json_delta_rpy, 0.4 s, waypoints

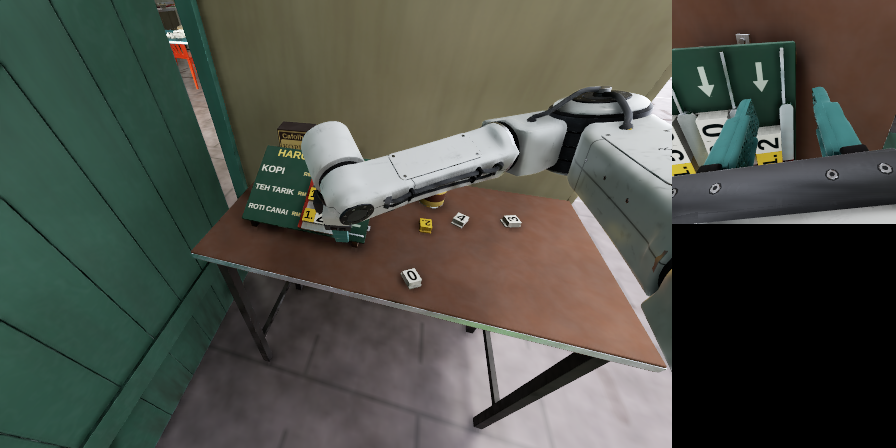R 761 -192 84, 17 -34 -93, -53 76 -37, 52. Base. Head -49 43. Camera 497 133 476, 48 -55 -68, -75 -66 0

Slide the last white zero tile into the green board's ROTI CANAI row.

{"arm": {"position": {"x": -139.6, "y": -28.7, "z": -28.2}, "rotation": {"roll": 16.7, "pitch": 9.5, "yaw": 20.5}}, "base": {"forward": 0.1, "left": 0.1, "turn_left": 0.0}, "head": {"pan": 0.1, "tilt": 0.0}}
